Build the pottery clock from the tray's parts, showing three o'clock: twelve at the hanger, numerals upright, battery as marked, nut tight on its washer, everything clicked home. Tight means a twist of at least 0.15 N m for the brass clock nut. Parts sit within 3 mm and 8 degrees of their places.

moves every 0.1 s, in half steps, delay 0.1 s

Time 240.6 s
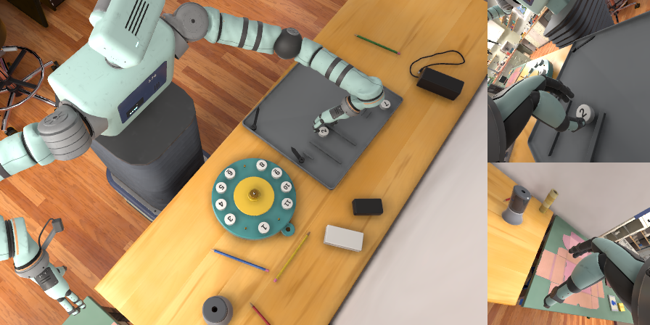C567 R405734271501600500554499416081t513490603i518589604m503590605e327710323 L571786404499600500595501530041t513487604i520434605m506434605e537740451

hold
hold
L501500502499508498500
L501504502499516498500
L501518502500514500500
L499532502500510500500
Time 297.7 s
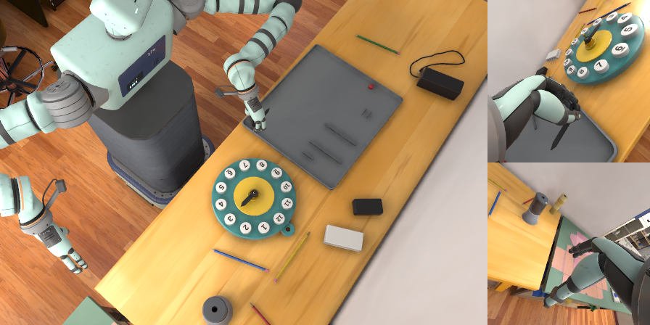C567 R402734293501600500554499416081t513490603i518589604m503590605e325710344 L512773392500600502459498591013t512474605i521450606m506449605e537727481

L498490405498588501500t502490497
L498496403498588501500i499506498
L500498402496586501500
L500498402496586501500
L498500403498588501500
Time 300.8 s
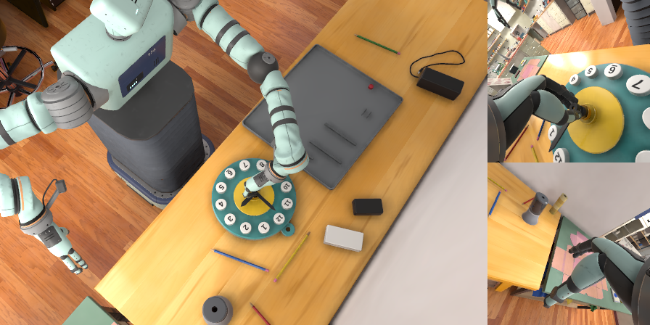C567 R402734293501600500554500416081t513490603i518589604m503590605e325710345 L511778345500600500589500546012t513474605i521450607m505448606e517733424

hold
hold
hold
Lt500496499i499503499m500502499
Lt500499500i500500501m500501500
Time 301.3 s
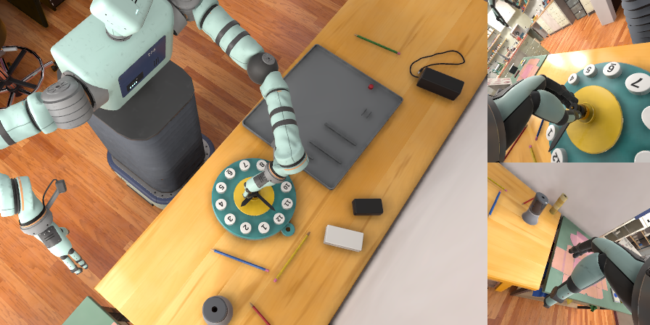C567 R402734293501600500554500416081t513490603i518589604m503590605e325710345 L511778345500600500589500546013t512474605i521450607m505448606e516733424

Lt500501500i500499500m500499500
Lt500502500i500499500m500498500
Lt500502500i500498499m500497500
Lt500503500i500494500m500497500
Lt501506499i499487497m500494499
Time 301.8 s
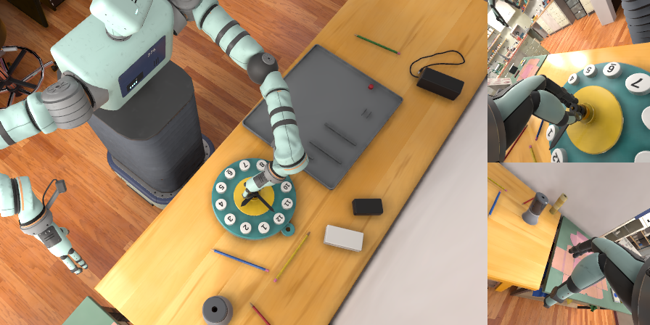C567 R402734293501600500554499416081t513490603i518589604m503590605e325710345 L511778345500600500589500546017t512477605i520449608m505445606e516733424

Lt501504499i500487496m500496499
Lt500501500i500491498
Lt500499500i500499499
L499494502i500503500
L499488502i500504500
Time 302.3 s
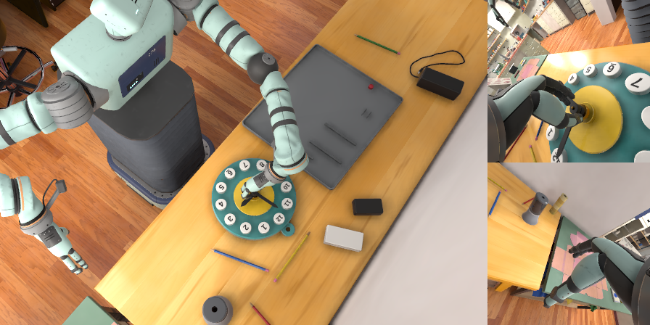C567 R402734293501600500554500416081t513490603i518589604m503590605e325710345 L511778345500600500589500546026t513480605i520440605m505441605e516733424

L499484504
L499482504
L499486504t500495500i500505500m500504500
L501492502i500506500
L501494502i500506500m500504500
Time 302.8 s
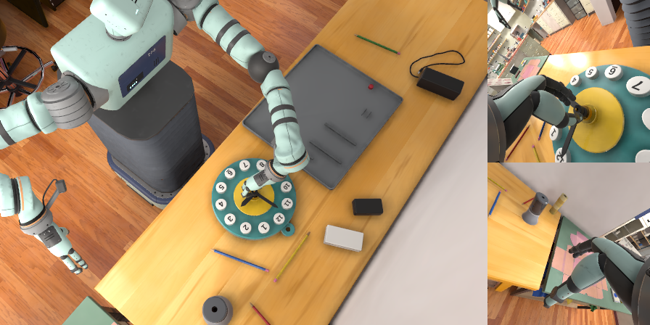C567 R402734293501600500554500416081t513490603i518589604m503590605e325710345 L512776345500600500589500546020t513477605i520445606m505444605e517732424

Lt500496500i500506500m500504500
Lt500496500i500506500m500504500
Lt500496500m500504500
Lt500496500m500504500
Lt500499500m501500500
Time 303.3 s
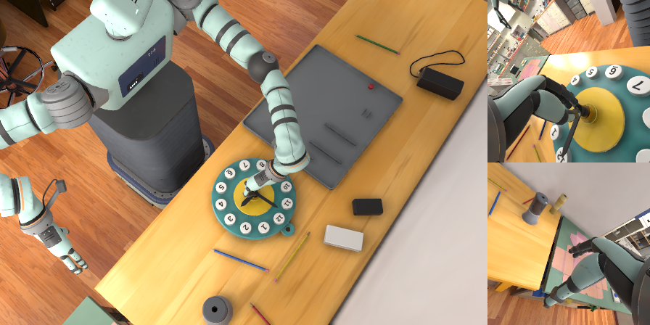C567 R402734293501600500554500416081t513490603i518589604m503590605e325710345 L512775345500600500589500546007t513471605i520453606m505450605e517732424

Lt500495498i499503499m500502499
L499500504t500499500i500501500m500501500
L499504504498500499500t500496499i500502499m500502500
L499506502t500493498i499503499m500503499
L499506504t500501500i500499500m500501500
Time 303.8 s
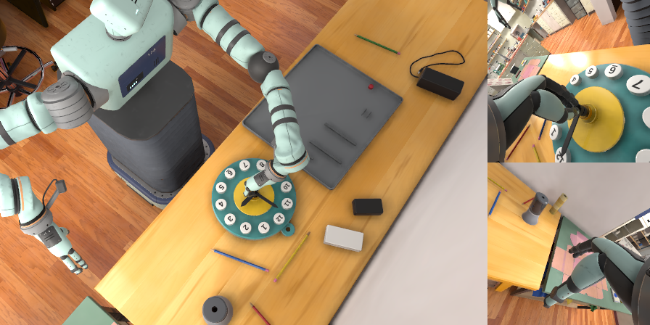C567 R403734293501600500554500416081t513490603i518589604m503590605e325710345 L512777345500600499589500546000t513465603i519456605m505452604e517733424

Lt500501500i500499500
L499500502t500504502i501497501m500500501
Lt500501500i500499500
Lt500495499i500501500m500502499
Lt500501500i500498500m500500501
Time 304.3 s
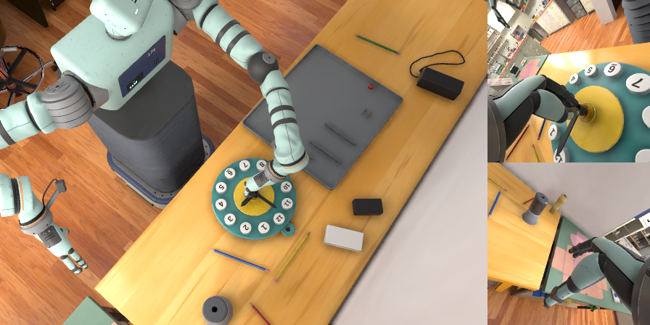C567 R402734293501600500554499416081t513490603i518589604m503590605e325710345 L511777345500600499589500546001t513467604i520455605m505453605e517733424

Rt504502501i500502499 Lt500501501i501497501
Rt528520501i501511495m500507499 Lt500502501m500499501
Rt548546491i502519490m500517496 Li501497501
Rt545568474i504528480m500532486
Rt514576461m500530483 Li500497501m500498500
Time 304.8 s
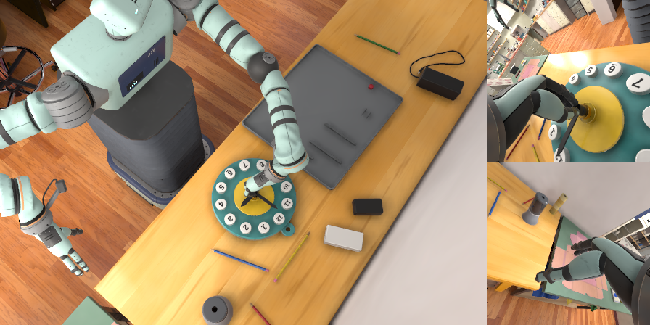C567 R402734293501600500554500416066t560528596i520606595m503608601e325710345 L512777345500600499589500546003t513469605i520453605m505454605e517733424

Rt490557467m500516490
Rt482531482m500508493
Rt490509496i501501499m500502498
Rt496498505i502498502m500481512 Lm500501500
Rt492492511i502489509m501433513
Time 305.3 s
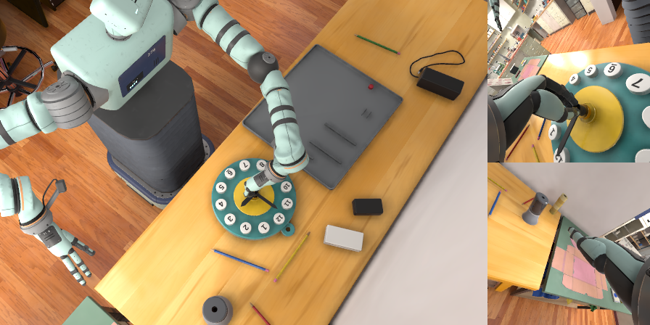C567 R402734293501600500554499416021t551582568i523615588m503615597e325710345 L512777345500600499589500546004t513469605i520453605m505452605e517733424

Rt484487513i502481513m501411480
Rt479486510m501433451
Rt484490504i501490505 Li501497501
Rt490496500
Rt497498500i500499500
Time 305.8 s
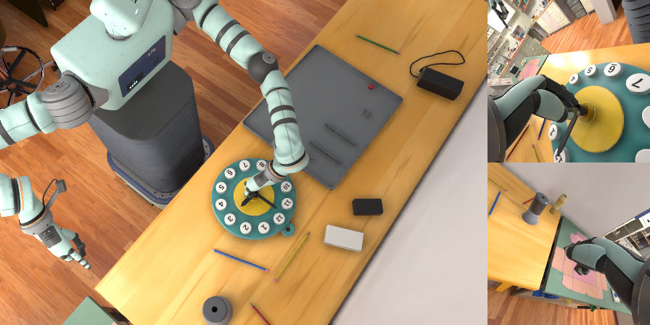C567 R402734293501600500554500416000t528568579i524593603m504534556e325710345 L511777345500600499589500546005t513469605i520451606m505453605e517733424

Rt500498501i500500499m500500498 Li500501500
R506496507500498500500t500498500i500500499 Lt500506500i500497500m500493501
R516496514500496500500t500498500i501502498 L499496502t500513499i499491499m500486500
R534500526500492500500i501503498 L497494503t500512499m500484500
R557506540500484500500 Lt500506500m500489500
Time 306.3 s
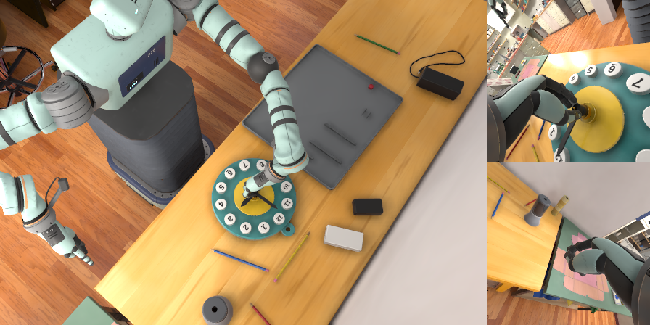C567 R406734296501600500556500417000t528565579i524589604m504534554e326708343 L511777345500600500589500546023t513478604i520444605m505442605e517733424

R577518553499478498500e530488458 Lm500499500
R592536564499472498500e539488448
R599546566499466496500 Lm500503500
R602552567499460496500
R600554570499454496500 L499500502
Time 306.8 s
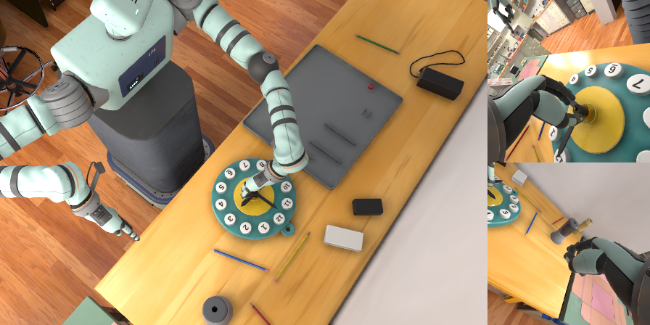C567 R431745312502600499577498437000t528565579i524589604m504534554e338702329 L511777345500600500589500546026t513480605i520442605m505441605e517733424

R600554570501452496500 L499504502
R600556568501452496500 L499506504
R600556568499454496500 L499506504
R602556569499454496500e642472450 L499506504
R602556569499458496500e649486461 L499504502
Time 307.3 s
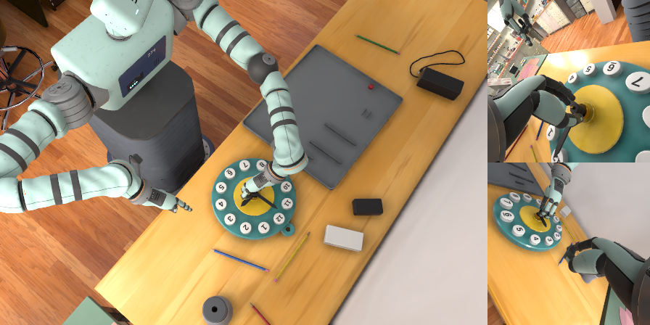C567 R459761330504600500597497476000t528565579i524589604m504534554e369692314 L511779345500600500589500546026t513480605i520442605m505441605e517734424

R600554568499464496500e648502473 L499500502t500494500i500504501m500504501
R595554565499468496500e641524484
R583554558499474496500e623534493 L499496504i500505500m500505500
R564556544499482498500e598540500 Lt500495500i500507500m500506500
R542556530499490498500 Lt500500499i500507500m500506500e496498495
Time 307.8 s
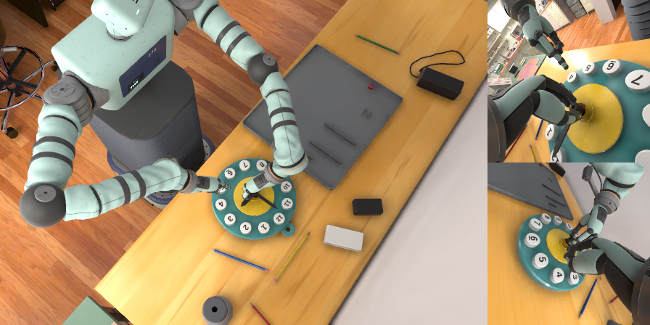C567 R483777345504600500600496502000t528565579i524589604m504534554e403697310 L511780345500600500589500546016t513475605i520447606m505447606e516734424

R521552515 Li500502500m500506500
R505548505499498498500 Lt500497499i500504499m500501499
R501530502 Lt501491498i500504498m500502498
R501518502 Lt501488498i499506498m500503498
hold
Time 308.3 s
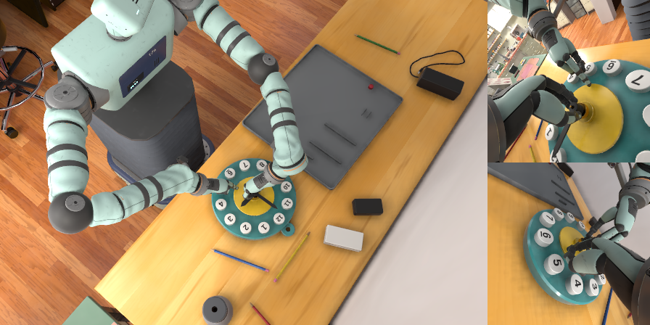C567 R486788347505600500600495505000t528565579i524589604m504534554e409706309 L511780345500600499589500546013t513474604i521449606m505449605e517734424

hold
Li499506498
Lm500504498
R499500502 Li499507498
R499506502 Lt502490497
R499510502i500503498 Lt502489497
R499512502i500503498
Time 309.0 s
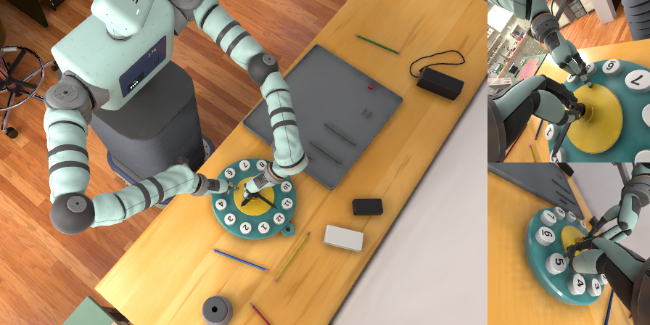C567 R486789347506600500600494505000t528565579i524590604m504534554e409708309 L511780345500600499589500546012t512474605i521449606m506449605e516734424

R498512501i500503498
Ri500502498 Lt502488496i498507498m499505498
R501510502i500502498
Ri500502497 Lm500505498
R501512502
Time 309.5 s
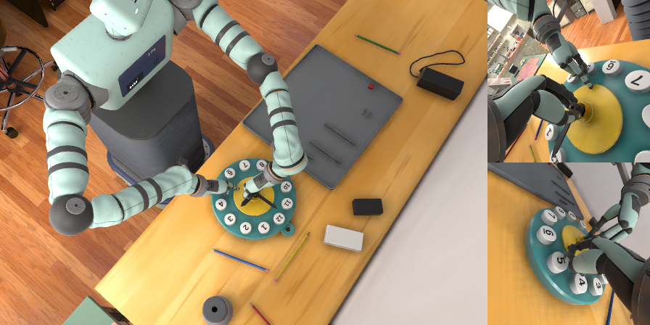C567 R485790347508600501600492505000t528565579i524592603m504534554e408709308 L511780345501600499589500546012t512474605i520450606m505450605e516734424

Ri500501496
hold
hold
Ri499497501
Ri499496502
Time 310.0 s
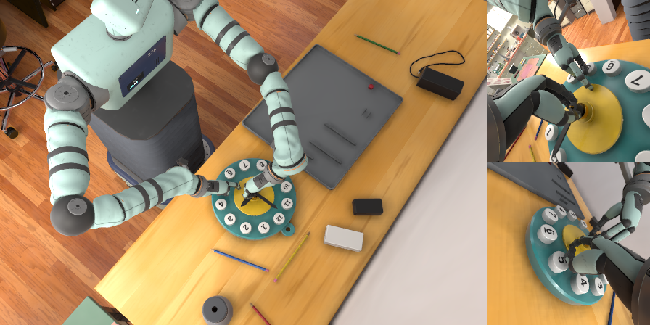C567 R486791347507600501600493505000t528565579i525596598m504534554e408710308 L511780345500600499589500546012t512474604i520449606m506450605e516734424

Ri499496503
R499506502i499495503 L499494504t504481494i498510496m499507497
R499510502i499495503 L499492504t504477491i498512495m499509496
Ri499494503 L499492502
R501512502i499494504 L499494502t504477491
R501514502i500493504 Li498512495
Ri500492504
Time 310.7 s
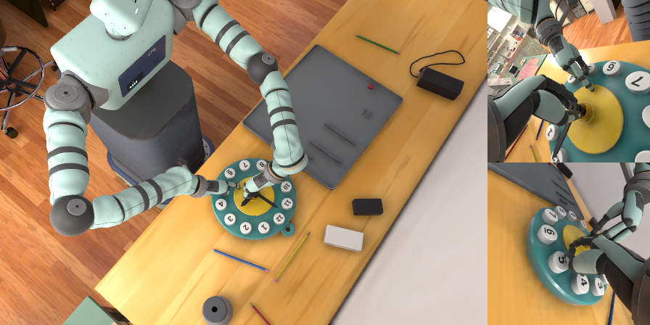C567 R486791347508600501600492505000t528565579i525598599m504534554e408710308 L511779345501600499589500546011t512474604i520450606m505450605e516734424

Ri499490504
Ri499490505 Lt504481493i498510496m500506497
Ri499489505 Lt503484495i498508497m500505498
Ri499489505 Lt503486496i498507498m500504499
Ri499490504 Lt503488497
Ri499489504 Lt503488497i499507498m500503499
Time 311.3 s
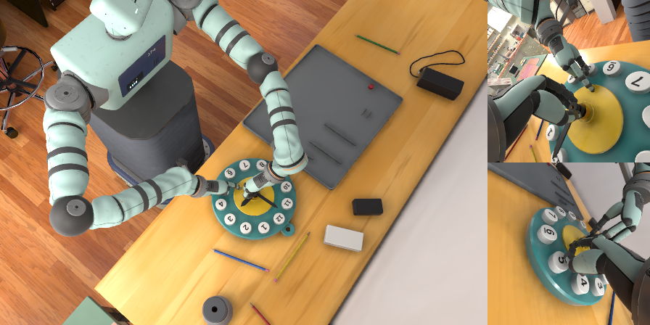C567 R486791347509600501599491505000t528565579i525597600m504534554e407711308 L511779345501600499589500546012t513474605i520449606m505450605e516734424

Ri499488504 Lt502489497i499506498
hold
Ri499487505 L501498502500504500500t502490497
L501498502500512500500
Ri499486505 L499496502500516500500m500502498
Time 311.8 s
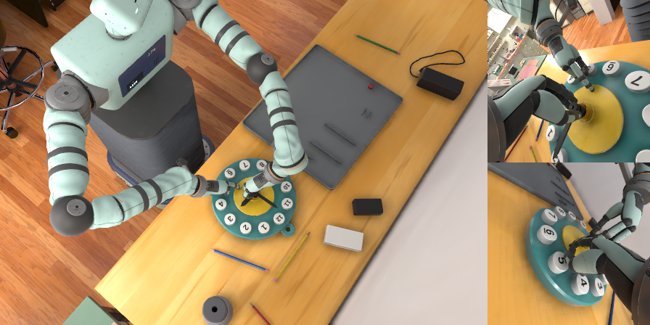C567 R486791347509600501599491505000t528565579i525597600m504534554e407711308 L511779345500600499591500542012t513474605i520449606m505450605e515733422

Ri498485505 L499496502500518500500t502491498m500502499
Ri498484505 L501498502500514500500
Ri498483505
Ri498483505 L499498504i499505498
Ri498482505
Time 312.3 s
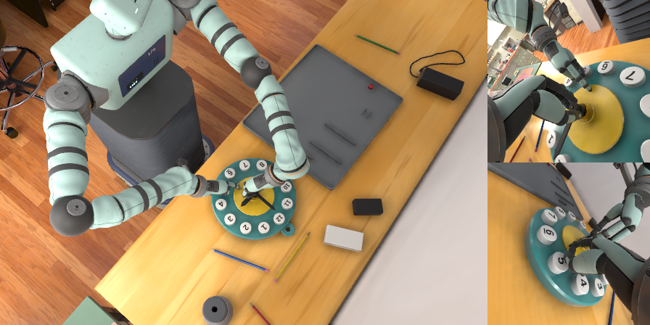C567 R486791347509600501599491505000t528565579i524596601m504534554e408711308 L511779345500600499594500533013t513475605i520449606m505450605e512732419

Ri498481505
Ri498481505 L499496502500502500500
R496514501i498480505 L499496502500504500500
L499498502500504500500
Ri498480505
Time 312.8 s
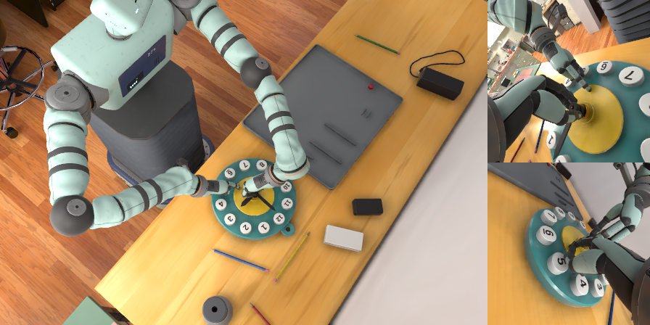C567 R486791347509600501599491505000t528565579i525594601m504534554e408711308 L511779345500600499595500531013t513474605i520449605m505450605e511731418

Ri498480505 L499496504500502500500
Ri498479505
R494514502 L499498502
Ri497478505
hold
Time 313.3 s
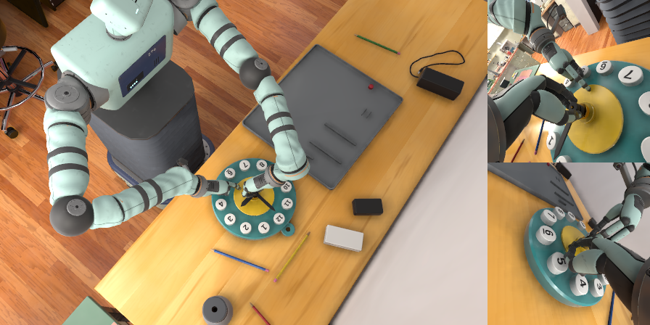C567 R486791347509600501599491505000t528565579i525594601m504534554e408710308 L511779345500600500595500530013t513474605i520449605m505450605e511731418

hold
Ri497477506 L499502502
hold
L499500504t500491497m501502499
hold
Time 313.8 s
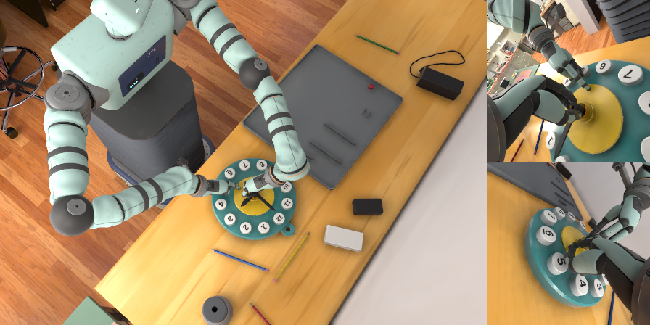C567 R486790347509600501599491505000t528565579i524594602m504534554e408710308 L511780345500600499595500530013t513474605i520449605m505449605e510732418

Ri498478505
L499498502
hold
hold
L499498502500490500500
